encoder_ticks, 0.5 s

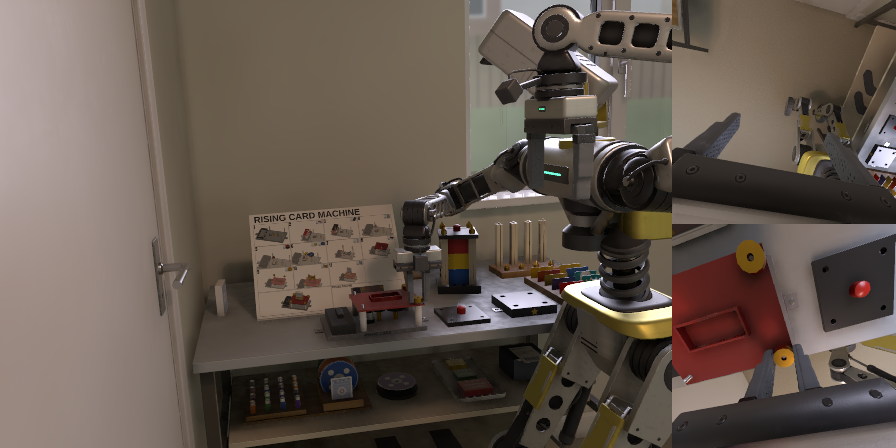R joints 36 62 -53 128 -115 94 150, 322 -248 844, 0 -1 -100, -100 5 0, 24. L joints 7 121 28 120 -45 101 -139, 269 301 1179, 0 0 -100, 0 -100 0, 110. Torso joints 404. Base. Camera 683 1042 1293, -13 -97 -19, -99 14 -6
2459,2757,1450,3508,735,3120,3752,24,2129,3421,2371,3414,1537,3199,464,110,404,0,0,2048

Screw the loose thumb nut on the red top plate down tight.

2460,2758,1453,3507,743,3119,3750,39,2129,3421,2371,3414,1537,3198,464,110,404,0,0,2048
